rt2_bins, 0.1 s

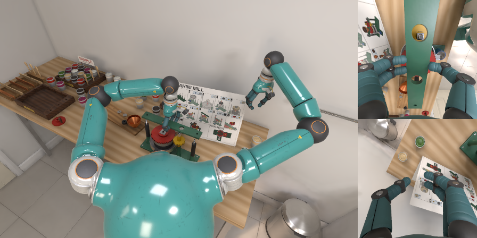R 400 -450 312, 0 0 -100, -15 99 0, 27, tips 0 -23 146, 12 21 146, -12 22 147. L 352 -45 226, -1 -2 -100, -87 49 0, 37, tips 0 28 130, 12 -26 131, -12 -26 130. Base. Camera -296 -36 926, 70 -5 -71, -4 -100 3

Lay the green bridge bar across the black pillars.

0 128 128 128 128 128 128 200 128 128 128 128 128 128 128 128 128 128 129 127 128 128 128 210 128 128 128 128 128 128 128 128 128 128 128 128
